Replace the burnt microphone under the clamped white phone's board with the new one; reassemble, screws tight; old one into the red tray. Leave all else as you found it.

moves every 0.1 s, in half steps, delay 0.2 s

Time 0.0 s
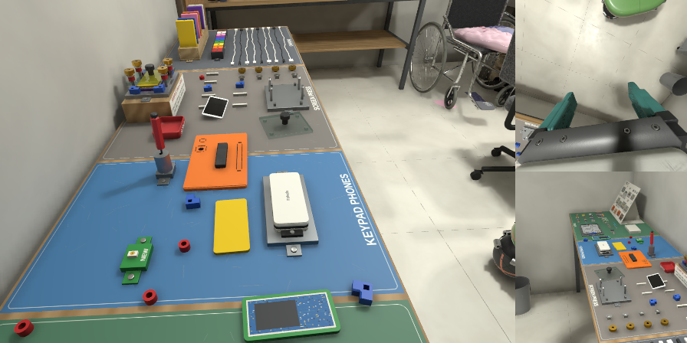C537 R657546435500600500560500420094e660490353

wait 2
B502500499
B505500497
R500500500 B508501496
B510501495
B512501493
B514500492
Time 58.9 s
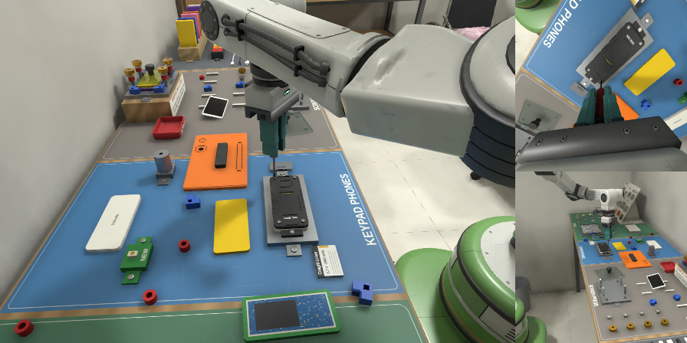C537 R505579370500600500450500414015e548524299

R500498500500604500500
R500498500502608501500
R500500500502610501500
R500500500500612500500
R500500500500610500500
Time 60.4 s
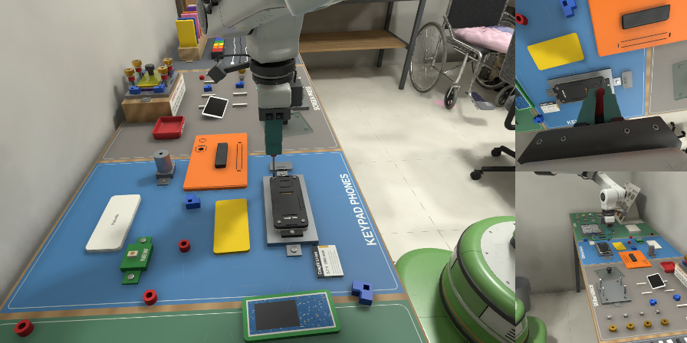C537 R504578370500600500516500599015e528490296

R500508500500526500500e489486505
hold
hold
hold
R500504500500452500500
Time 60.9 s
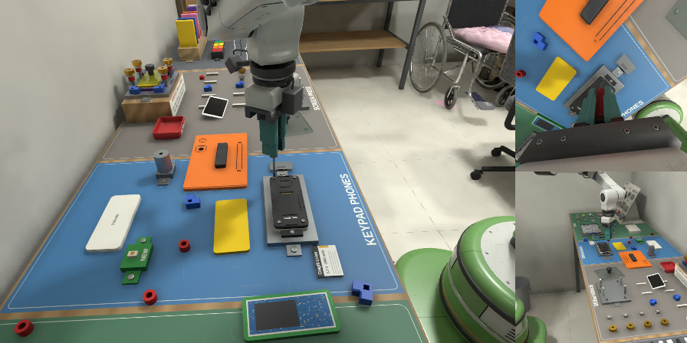C537 R504579370500600500554500584015e527488297

R500504500500406500500
R500504500500386500500
R500504500500384500500
R500504500502382501500
R500504500502382501500
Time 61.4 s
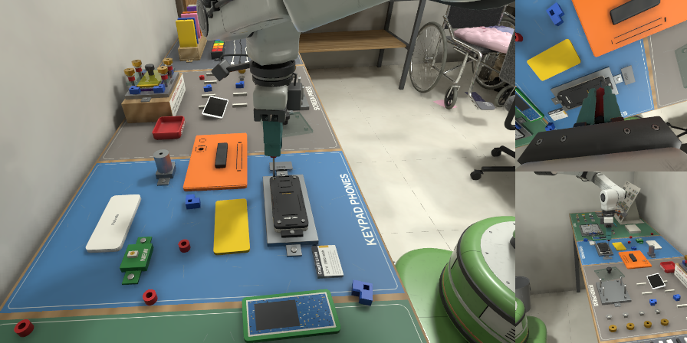C537 R504579370500600499495501600015e532497296

R500504500502384501500
R500504500500384500500
R500504500500382500500
R500504500502382501500
R500504500502382501500
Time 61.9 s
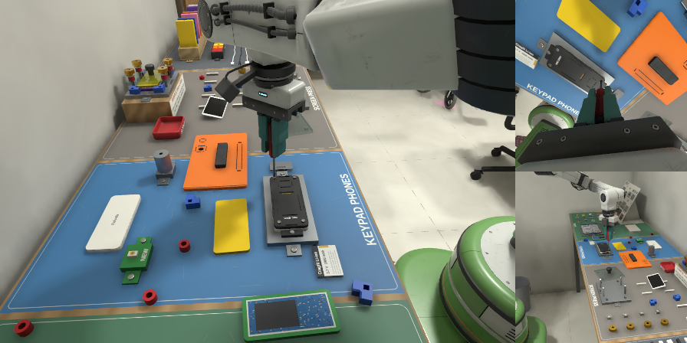C537 R504579370500600499411500546015e540512296

R500502500502390501500
R500500500500428500500
R500496500500470500500
R500490500
R502488501500506500500
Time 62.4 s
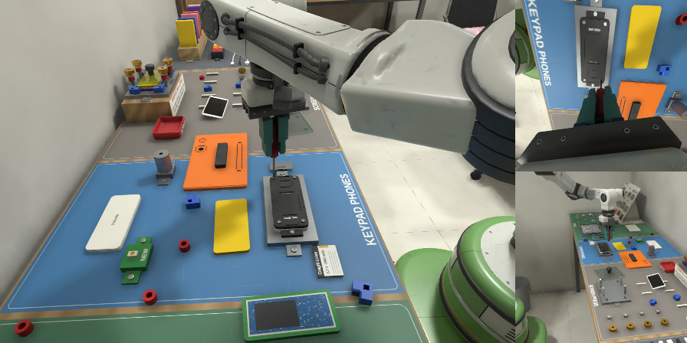C537 R504579370500600500406500466015e547523299

R503490502500544500500
R504494501500584500500
R510496500500606500500
R517496500500610500500
R522498501501610498500
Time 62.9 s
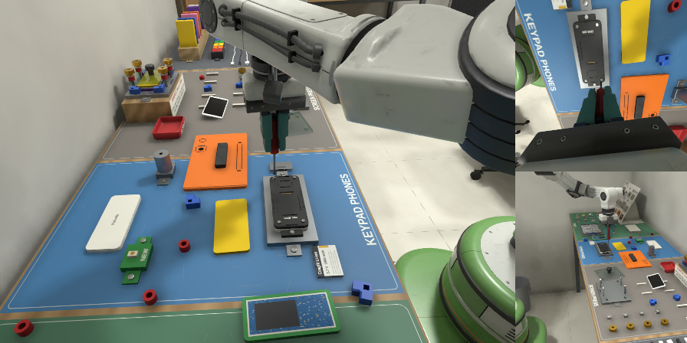C537 R505577370500600500400500505015e543515296

R522498501501610498500
R522498501500610500500
R523498502502610501500
R522498504500610500500
R519498501500610500500
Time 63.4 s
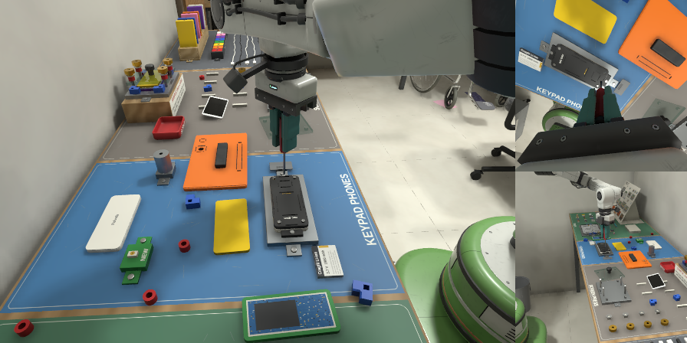C537 R511577370500600500450500586015e537500293

R514498501501612498500
R510498500501604498500e489474502
R504498501500566500500e501500498
hold
R500500500500504500500
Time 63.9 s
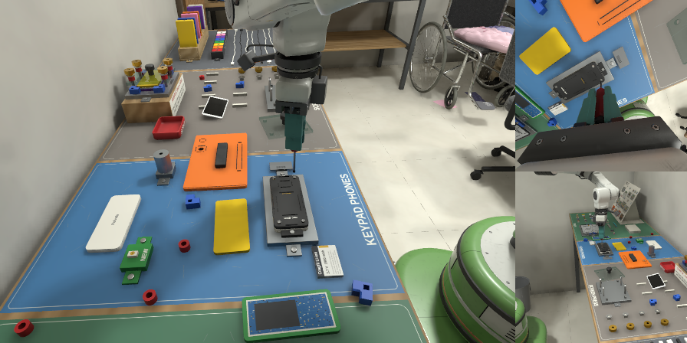C537 R515576370500600500541500591015e532491294

hold
hold
hold
R500502500500470500500
R498506499500440500500
R498508499500428500500
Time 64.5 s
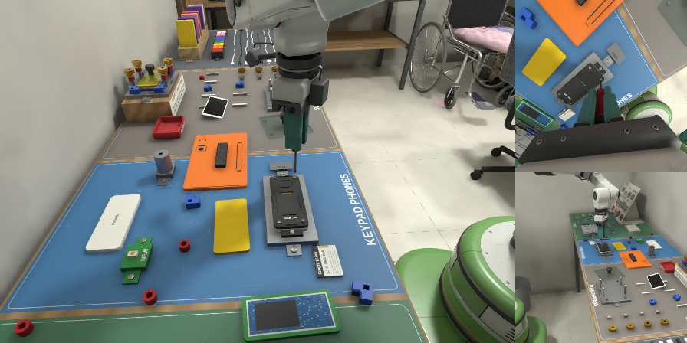C537 R515577370500600500544500590015e533493294

R498508499499432502500
R500506500499456502500
R500506500
R500506500500498500500
R502506501
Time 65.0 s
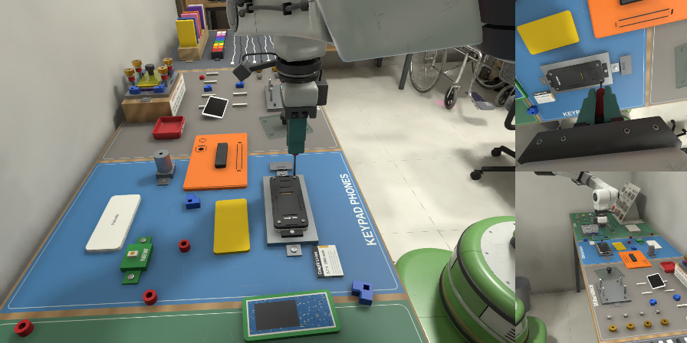C537 R514579370500600500494500600015e537500293

R502504501
R500504500
R500504500
R500502500500500500500
hold
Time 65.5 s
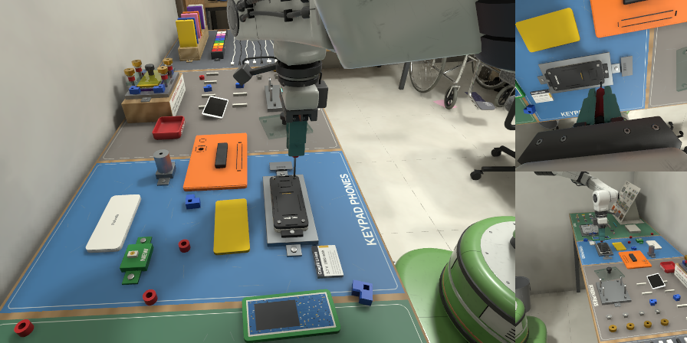C537 R514580370500600500494500600015e537501293

hold
R500502500500452500500
R500502500500402500500e542562501
R500502500500380500500
R500502500500378500500
R500502500500378500500
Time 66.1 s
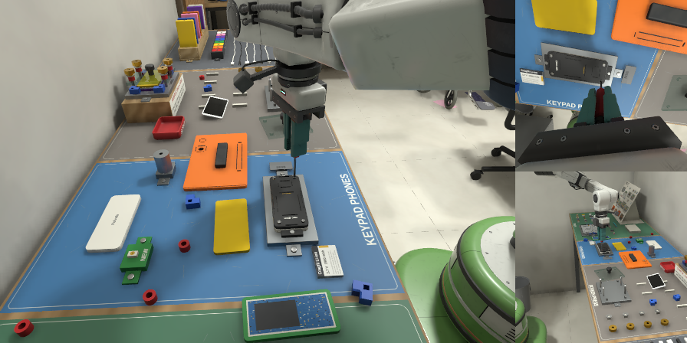C537 R514580370500600500443500582015e543510294

R500502500502378501500
R500502500502378501500e557578527
R500502500500378500500
R500502500500376500500
R502502501500378500500
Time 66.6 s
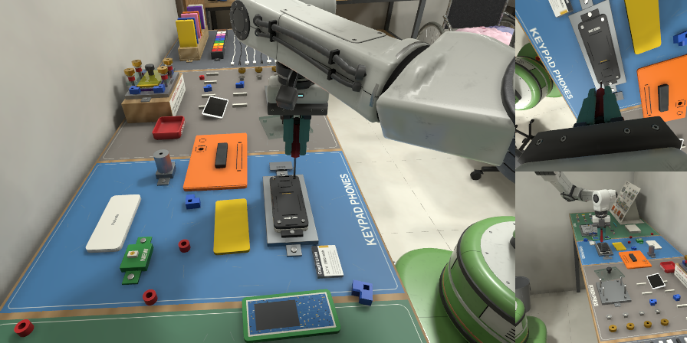C537 R514580370500600500401500487015e556529299

R500502500502378501500e556578556
R500502500502378501500
R500502500500376500500
R500502500500378500500e526540542
R500502500500378500500e509512514
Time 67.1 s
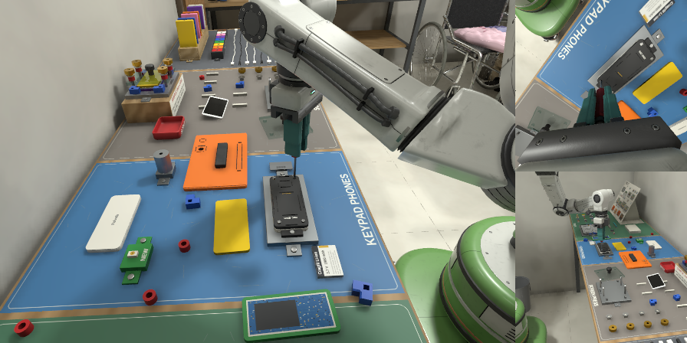C537 R515580370500600500467500406015e569548314

R500502500500378500500e503500500
R500502500500378500500e500500500
R500502500500378500500e500500500
R500502500500378500500e500498500
R499502502500378500500e500498500
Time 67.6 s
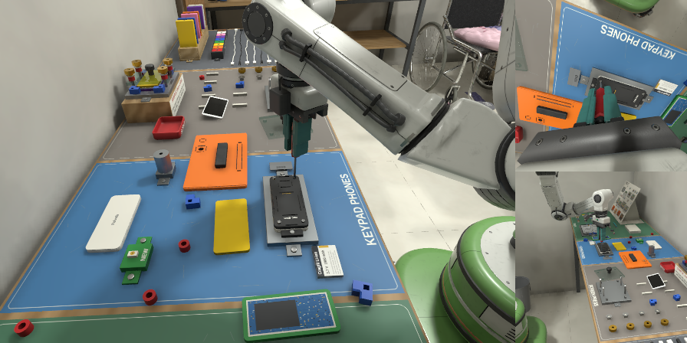C537 R515580370500600500569500427015e570550316

R499502502500378500500e498498499
R500500500500386500500e498498499
R500494500500426500500e495494494
R500490500500478500500e487486483
R500490500500542500500e473464463
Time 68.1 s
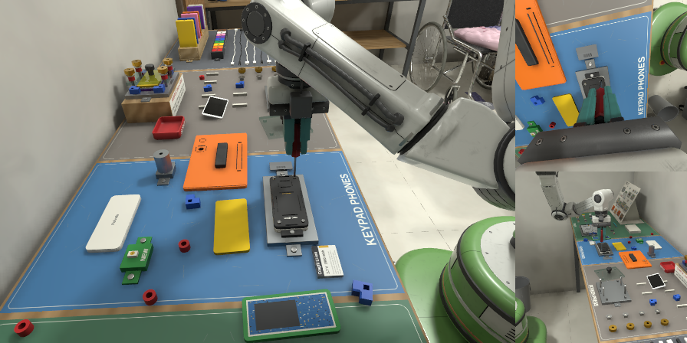C537 R515579370500600500599500515015e569549315

R500496500500592500500e463444446
R500498500500616500500
R502500501500620500500
R501500498500620500500
R501500498501618498500e455424457
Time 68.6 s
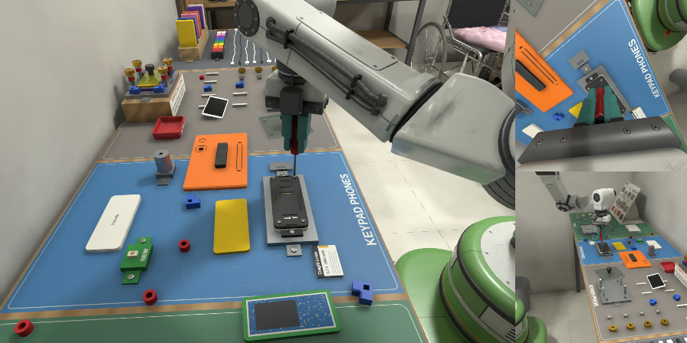C537 R515578370500600499583500444015e560536303

R500498500501618498500
R500498500500620500500
R500500500500620500500
R501500498501620498500
R500500500501620498500e455428487
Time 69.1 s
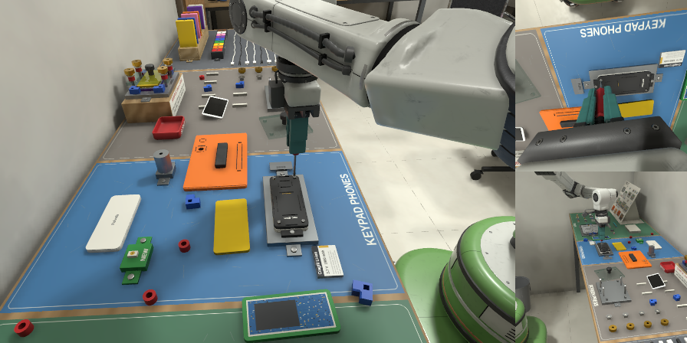C537 R515578370500600499490499401015e548517295

R500498500500620500500
R500498500500618500500
R500500500500618500500
R500500500500620500500e459432502
R500498500500620500500
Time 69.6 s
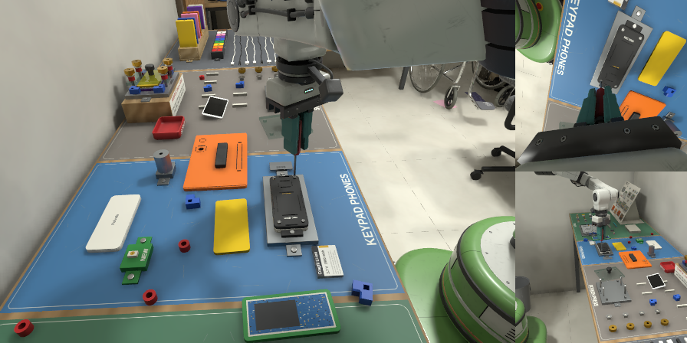C537 R515578370500600500408500462015e536499293

R498498499501616498500e481468506
R499500502501610498500e494490501
R500500500502608501500e498494503
R500500500502608501500e502500501
R500500500500610500500e499500502
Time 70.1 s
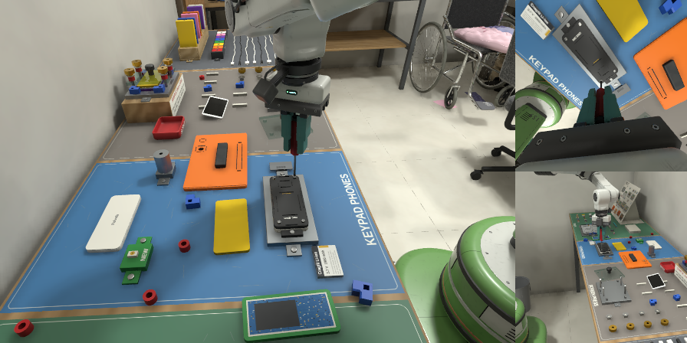C537 R514578370500600500420500560015e531490295

R500500500500608500500e498500503
R500500500500588500500e494494505
R502506501500548500500
R502508501
hold
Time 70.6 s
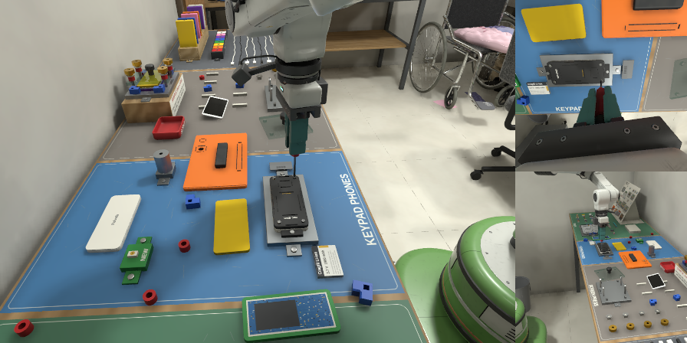C537 R514579370500600500486500599015e530489295

R500506500500500500500
hold
hold
R500504500500454500500
R500502500500410500500
R500502500500388500500
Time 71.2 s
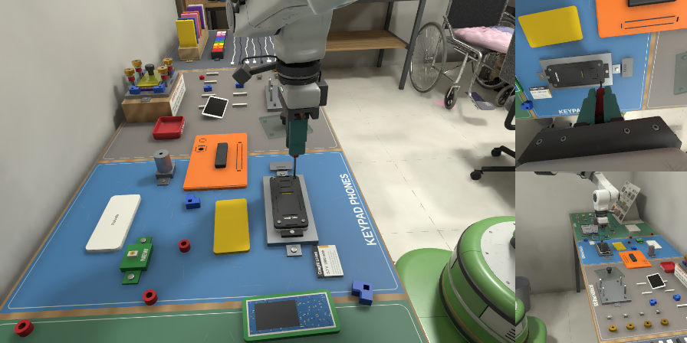C537 R514579370500600500477500597015e531491295

R500502500502386501500
R500502500502386501500
R500502500500386500500
R500502500500386500500
R500500500500386500500
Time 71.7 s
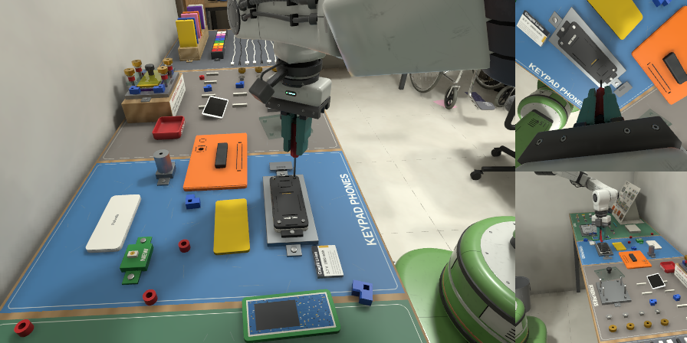C537 R514579370500600500406500534015e541506293

R500502500502384501500
R500502500502384501500
R500502500500386500500
R500500500500388500500
R500500500502388501500e525534513
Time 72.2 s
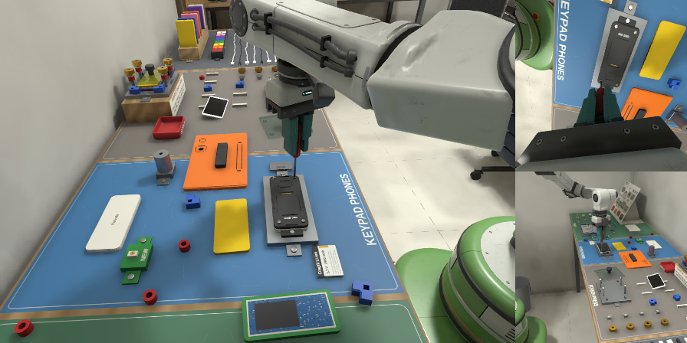C537 R515579370500600500422500437015e553524297

R500502500502388501500e510510503
R500500500500388500500e500500500
R502500501500388500500e497498500
R500500500500388500500e497498500
R500502500500388500500e496496499
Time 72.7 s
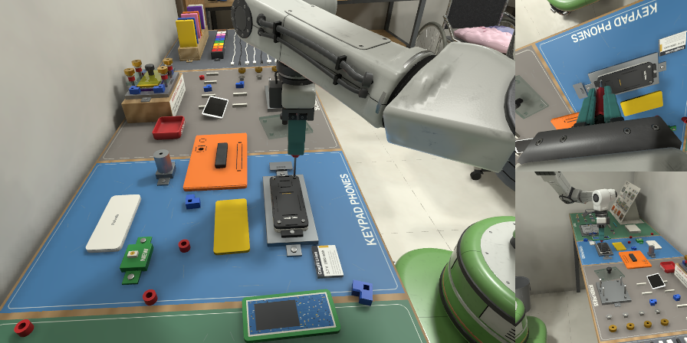C537 R515579370500600500512500401015e556528299

R500500500500388500500e500502503
R500500500500396500500e502504504
R500494500500432500500e496496499
R500490500500482500500e484480491
R500490500500544500500e470456483
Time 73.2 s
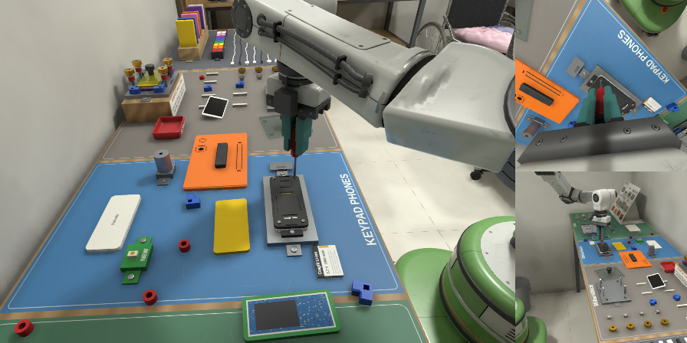C537 R515579370500600500584500446015e556528299

R500496500500592500500e459436478
R500500500500616500500
R500500500500620500500
R501498498500620500500
R501498498500618500500e456428493
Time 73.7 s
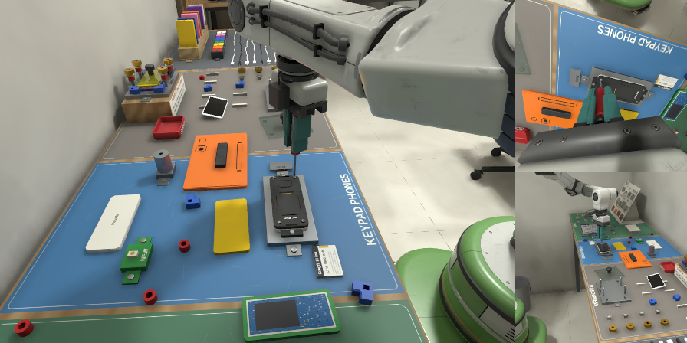C537 R515578370500600500525500403015e546513294

R500500500500618500500
R500500500500620500500
R500498500501620498500
R500498500500620500500
R500500500500616500500e471456509
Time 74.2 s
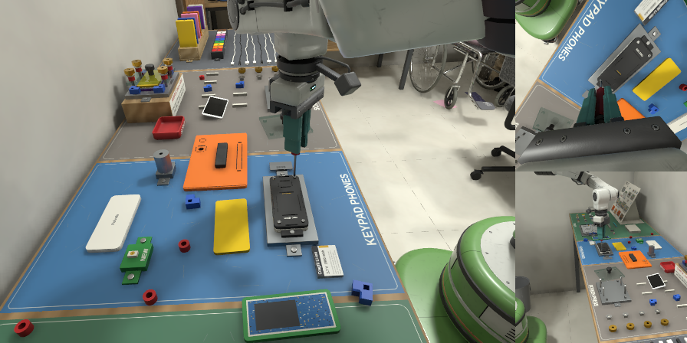C537 R515578370500600500427500432015e535496293

R500500500500610500500e482474507
R498500499500608500500e498498503
R500498500500608500500e504506498
R500498500500608500500e500500500
R499500502500610500500e499502502
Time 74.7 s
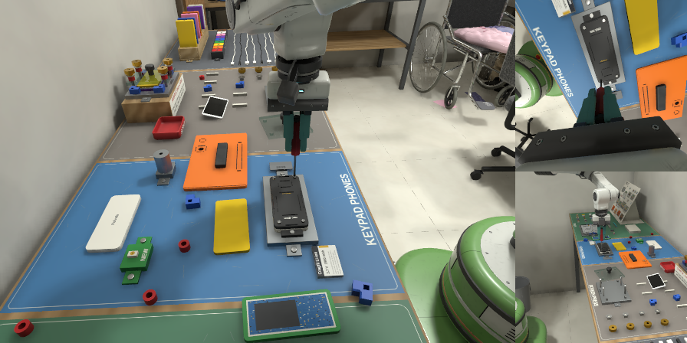C537 R514578370500600500403500526015e531490294

R499500502500610500500e499502502
R500500500500608500500e500500500
R500498500500608500500e501500498
R500500500500610500500e498496499
R502500501500610500500e499502502
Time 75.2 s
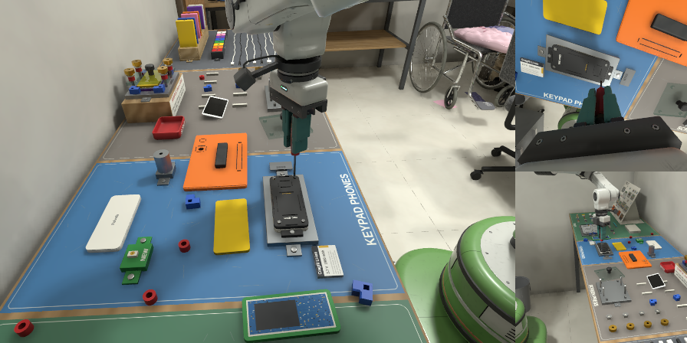C537 R514578370500600500468500595015e531490295

R502500501500608500500e500498497
R502500501500606500500e497496500
R500504500500574500500
R500508500500532500500
R500506500
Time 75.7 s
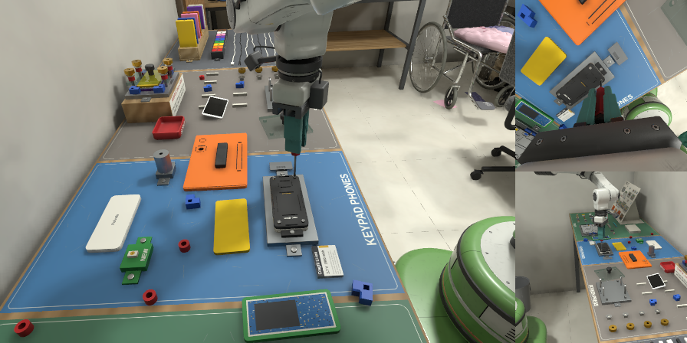C537 R514578370500600500554500584015e530489295

R500504500
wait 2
R500504500500454500500
R500504500500410500500
R500504500502388501500
R500504500502386501500
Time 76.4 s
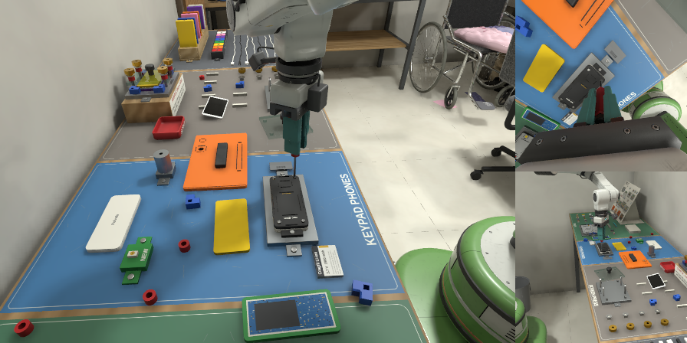C537 R514579370500600499538501592015e532493294

R500504500500386500500e546570494
R500504500501386498500
R500504500502386501500
R500504500502386501500
R500504500500386500500
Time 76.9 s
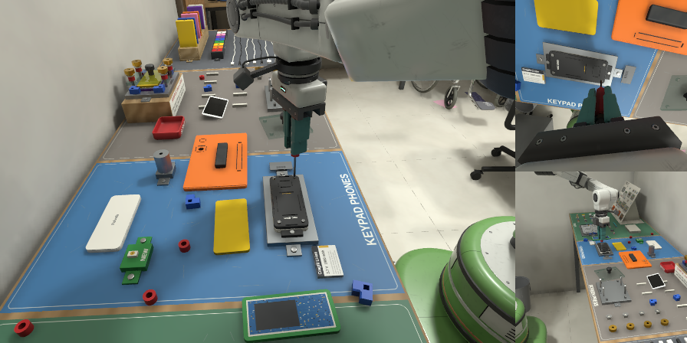C537 R514579370500600500443500582015e543510293

R500504500500386500500
R500504500502386501500e552574523
R500504500502384501500e543558519
R500504500502384501500e527534514
R500504500500386500500e514518508
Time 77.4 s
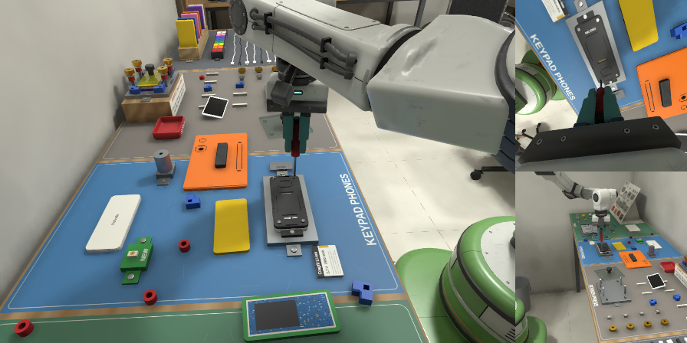C537 R515579370500600500400500496015e554526298

R500504500500386500500e508508503
R500504500500386500500e501500498
R500504500500386500500e501500498
R500504500500386500500e500500497
R500504500500384500500e503504502
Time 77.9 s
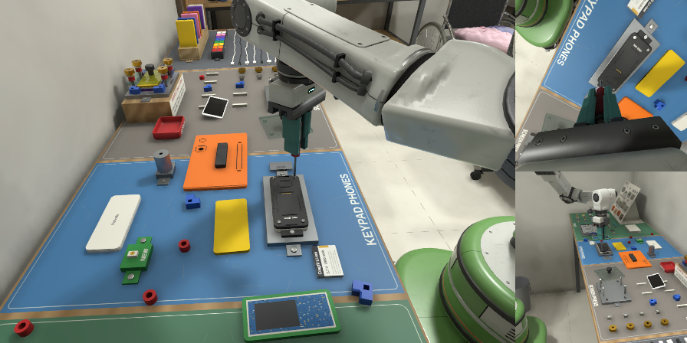C537 R515578370500600500450500413015e556528299

R500502500500392500500e503504502
R500498500500430500500e497496498
R500492500500478500500e483476490
R500492500500534500500e465448480
R500494500500576500500e458432476
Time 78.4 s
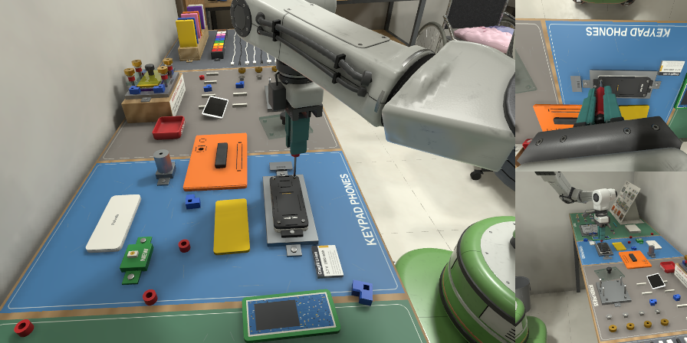C537 R515578370500600500528500404015e554526298

R500498500500600500500
R500498500500606500500e468448486
R501500498500608500500
R500500500500610500500
R500500500500610500500
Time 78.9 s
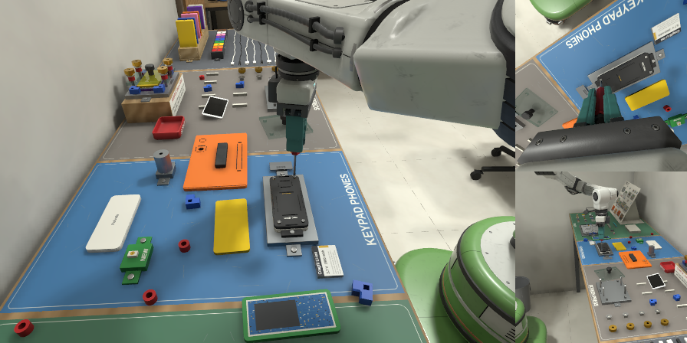C537 R515577370500600500455500411015e544511293

R500500500500610500500
R500500500500610500500
R500498500501610498500
R500498500501610498500
R500500500500610500500e479466505
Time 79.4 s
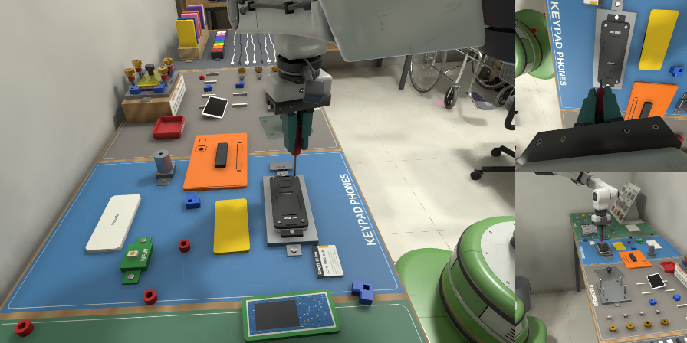C537 R515578370500600500401500489015e535496293

R499500502500610500500e488484503
R500500500500610500500e497496500
R498500499500610500500e498496499
R500500500502608501500e500496500
R500504500500574500500
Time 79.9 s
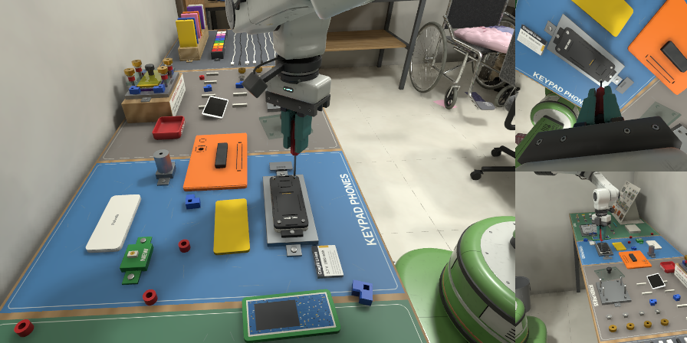C537 R514578370500600500437500578015e531490294

R500508500500532500500
hold
R500504500
hold
hold
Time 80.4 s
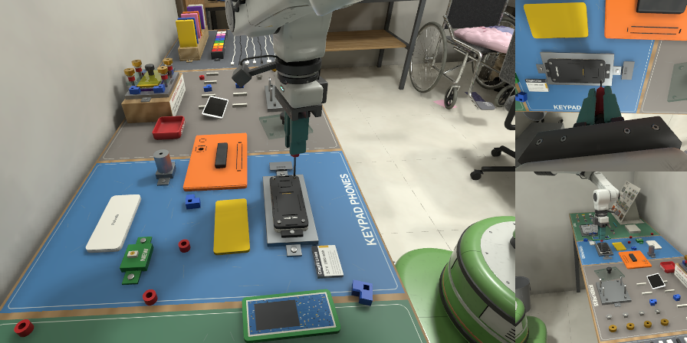C537 R514578370500600500476500597015e530490295

R500504500500456500500
R500504500500410500500
R500504500500388500500
R500504500500386500500
R500504500500386500500e547570497
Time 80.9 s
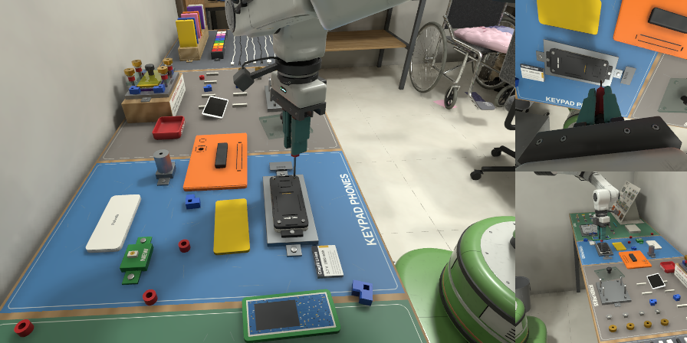C537 R514578370500600500440500580015e535497293

R500504500502386501500
R500504500502386501500
R500504500500386500500
R500504500500386500500
R500504500500386500500
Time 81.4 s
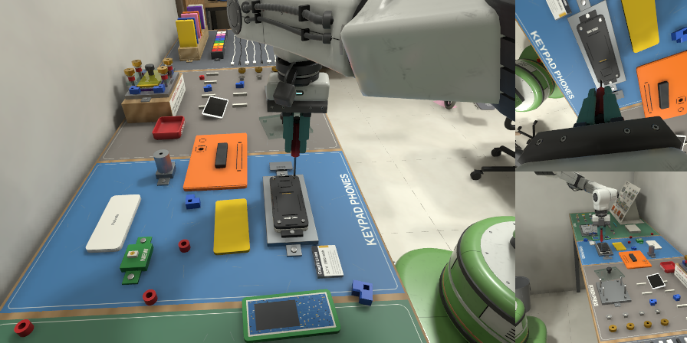C537 R515578370500600500400500492015e546514294

R502504501500386500500
R500504500500384500500e536556522
R500504500500384500500e517526510
R500504500500386500500e509510504
R500504500500386500500e504502501
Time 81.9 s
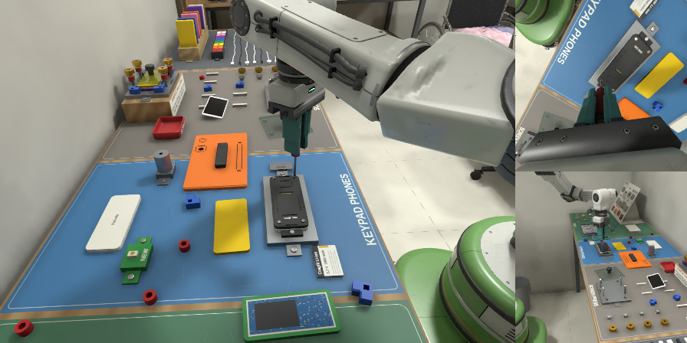C537 R515578370500600500454500411015e555528298

R500504500500386500500e504504501
R500504500500386500500e500502500
R500504500499386502500e498498499
R500504500499386502500e499500502
R499502502500392500500e497498500
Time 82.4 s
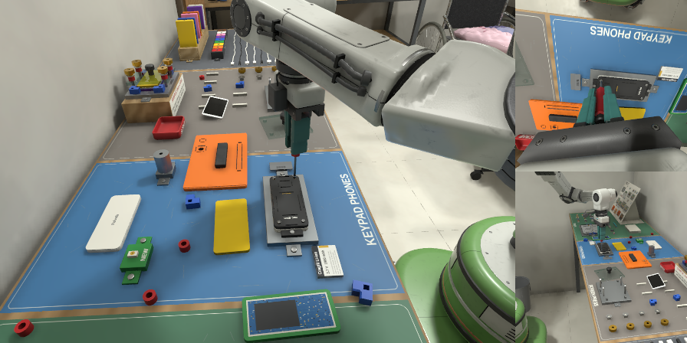C537 R515578370500600500550500414015e555528298

R500498500500430500500e492490497
R500492500500480500500e484476491
R500490500500542500500e473456483
R500494500500590500500e461438479
R500500500500610500500
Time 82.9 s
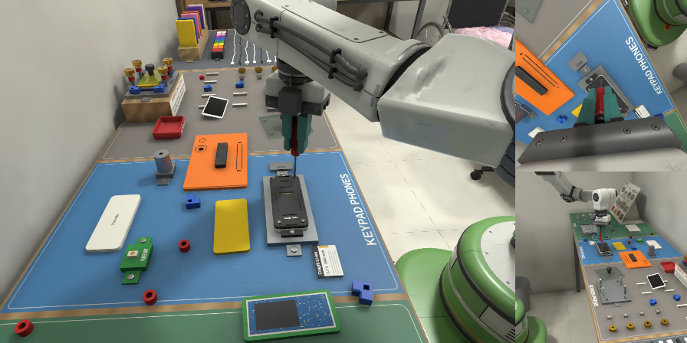C537 R515577370500600500588500453015e552523297

R503500500500610500500
R501500498500612500500e470450490
R500498500500616500500
R500500500501618498500
R500498500501620498500
